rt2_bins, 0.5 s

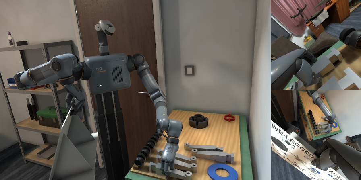R 482 -291 1234, -11 -49 -87, 18 85 -50, 0, tips 17 40 123, 24 53 125, 6 53 124, -14 43 56. L 632 107 863, 0 0 -100, -66 75 0, 30, tips 17 -24 123, 26 -71 124, 6 -70 124, -13 -40 63. Base. Camera 1372 -295 1545, -90 33 -28, 37 92 -10

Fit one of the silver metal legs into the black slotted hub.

0 128 128 128 128 128 128 255 128 128 128 128 128 128 128 128 128 128 128 128 110 155 181 128 128 99 215 128 126 127 128 131 128 128 130 128 128 127 124 128 128 128
